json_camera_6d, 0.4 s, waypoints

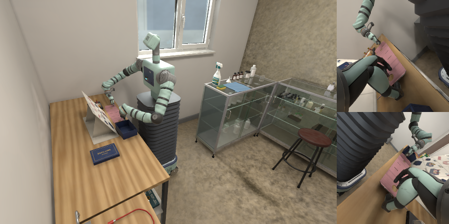R -573 -74 1704, 0 89 45, 55 38 -74, 24, tips 14 14 90, 14 64 91, 5 36 62. L -402 67 1484, -9 82 57, 54 52 -66, 24, tips 13 -14 91, 13 -65 91, 5 -36 62. Base. Camera 864, 5 -86 -51
{"right": {"position": [-0.573, -0.074, 1.704], "rotation": [0.835, -0.247, 0.492, 0.550, 0.380, -0.743], "gripper": 0.024, "thumb": [0.014, 0.014, 0.090], "index": [0.014, 0.064, 0.091], "middle": [0.005, 0.036, 0.062]}, "left": {"position": [-0.402, 0.067, 1.484], "rotation": [0.838, -0.247, 0.486, 0.538, 0.521, -0.663], "gripper": 0.024, "thumb": [0.013, -0.014, 0.091], "index": [0.013, -0.065, 0.091], "middle": [0.005, -0.036, 0.062]}, "base": [0.000, 0.000, 0.000]}

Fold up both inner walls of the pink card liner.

{"right": {"position": [-0.564, -0.051, 1.703], "rotation": [0.840, -0.244, 0.485, 0.543, 0.349, -0.764], "gripper": 0.028, "thumb": [0.013, 0.011, 0.090], "index": [0.013, 0.067, 0.091], "middle": [0.005, 0.037, 0.062]}, "left": {"position": [-0.406, 0.080, 1.498], "rotation": [0.839, -0.245, 0.487, 0.532, 0.558, -0.637], "gripper": 0.028, "thumb": [0.013, -0.011, 0.091], "index": [0.013, -0.068, 0.091], "middle": [0.005, -0.037, 0.062]}, "base": [0.000, 0.000, 0.000]}
